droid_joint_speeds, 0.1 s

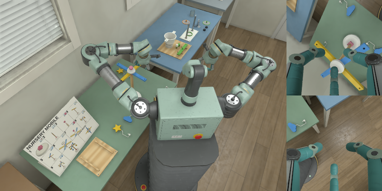R joints 94 53 -76 126 -143 118 -51, 492 -248 377, 42 -2 -91, -14 -99 -4, 57, tips 0 -37 147, 32 18 146, -32 18 147. L joints 120 45 -104 128 -121 93 -95, 475 176 405, 41 -3 -91, -79 -50 -34, 46, tips 0 31 147, 27 -15 147, -27 -16 147. Torso joints 406. Base. Camera -481 224 1298, 61 -3 -79, -4 -100 0

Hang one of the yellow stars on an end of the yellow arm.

[-0.05, 0.04, 0.01, -0.07, 0.02, -0.07, -0.06, 0.60, 0.000, 0.000, 0.000, 0.000, 0.000, 0.000, 0.000, 0.000, 0.000, -0.03, -0.08, -0.01, -0.08, 0.00, 0.00, 0.00, 0.68, 0.000, 0.000, 0.000, 0.000, 0.000, 0.000, 0.000, 0.000, 0.000, 0.000, -0.202, 0.097, 0.53]
